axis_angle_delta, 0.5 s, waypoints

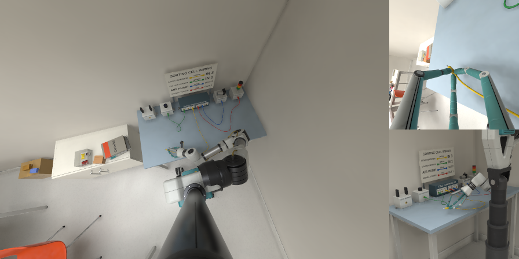R 318 130 53, 42 64 -64, -36 -53 -77, 7, tips 0 -14 200, 8 2 198, -7 2 198. Base. Camera 28 -23 1180, 35 -9 -93, -27 -96 0

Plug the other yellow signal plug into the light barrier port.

position: 16.6 7.8 2.3; rotation: 0.09 -0.11 -0.99 34.1; gripper: 0.5; thumb: 0.0 0.0 0.0; index: -1.4 -0.2 -0.5; middle: 1.4 -0.2 -0.5
base: 0.0 0.0 0.0
